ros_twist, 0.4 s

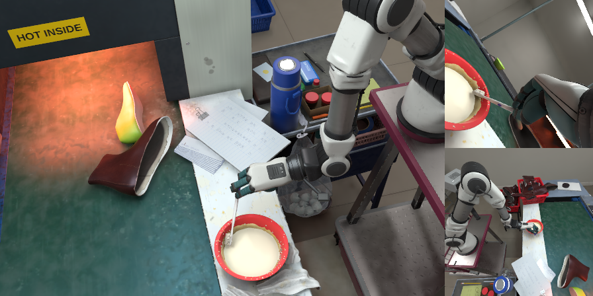R 818 14 138, 57 -33 -75, 82 22 53, 2, tips 15 38 124, 23 54 125, 7 56 125, -10 42 57. Camera 942 679 1128, -9 -63 -77, -98 21 -6

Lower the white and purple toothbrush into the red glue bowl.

twist: {linear: {x: 0.001, y: 0.058, z: -0.064}, angular: {x: -0.32, y: 0.10, z: -0.03}}
gripper: {position: 0.000}
thumb: {thumb_x: 0.000, thumb_y: 0.000, thumb_z: 0.000}
index: {index_x: 0.000, index_y: 0.000, index_z: 0.000}
middle: {middle_x: 0.000, middle_y: 0.000, middle_z: 0.000}
ring: {ring_x: 0.000, ring_y: 0.000, ring_z: 0.000}
